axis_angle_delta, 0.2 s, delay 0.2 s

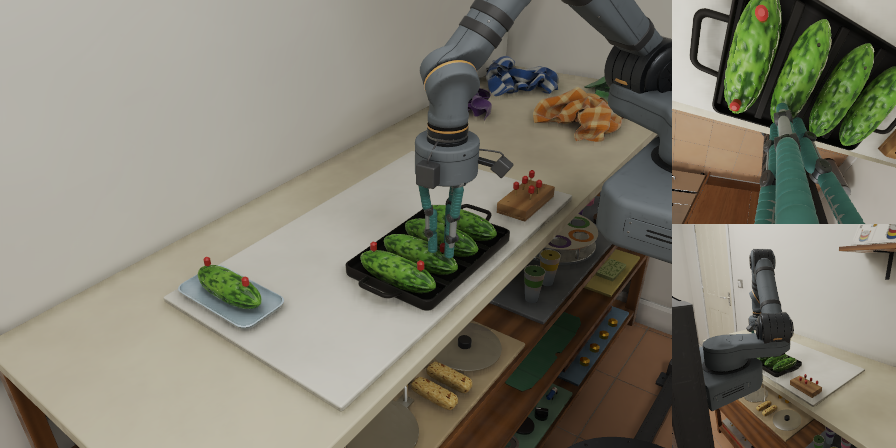R 367 259 78, 1 -1 -100, 92 -40 1, 21. Base. Camera -146 1034 671, 61 -61 -51, -73 -68 -6

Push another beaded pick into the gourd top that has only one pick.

position: 0.2 -1.9 4.0; rotation: 0.03 -0.01 -1.00 4.0
base: 0.0 0.0 0.0
